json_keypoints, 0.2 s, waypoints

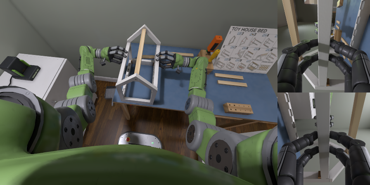R 591 -47 198, 0 100 -1, 0 1 100, 16, tips 19 -16 146, 18 16 146, -18 16 146, -18 -16 146. L 592 158 198, 0 -100 1, 0 -1 -100, 16, tips 18 16 145, 18 -16 146, -18 -16 145, -18 16 145. Base. Camera 97 9 726, 43 6 -90, 13 -99 0
{"right": {"points": [590.4, -167.5, 199.0, 590.8, -47.6, 180.1, 590.8, -47.3, 215.7], "thumb": [18.7, -15.6, 146.0], "index": [18.4, 16.1, 146.0], "middle": [-18.4, 16.0, 146.1], "ring": [-18.4, -15.7, 146.2]}, "left": {"points": [592.6, 278.4, 197.4, 592.3, 158.2, 180.5, 592.5, 158.5, 216.3], "thumb": [18.1, 16.1, 145.0], "index": [18.4, -15.6, 145.6], "middle": [-18.4, -15.8, 145.4], "ring": [-18.4, 15.9, 145.2]}, "base": [0.0, 0.0, 0.000]}

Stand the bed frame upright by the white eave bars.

{"right": {"points": [590.7, -167.2, 198.2, 590.7, -47.3, 170.8, 590.7, -47.1, 224.9], "thumb": [18.7, -27.5, 146.5], "index": [18.4, 27.5, 146.4], "middle": [-18.4, 27.5, 146.8], "ring": [-18.4, -27.4, 146.5]}, "left": {"points": [592.8, 278.1, 198.9, 592.2, 158.1, 170.9, 591.9, 158.2, 227.1], "thumb": [18.1, 28.0, 145.9], "index": [18.4, -27.9, 146.2], "middle": [-18.4, -27.6, 145.9], "ring": [-18.4, 27.3, 145.8]}, "base": [-0.2, 0.0, 0.000]}
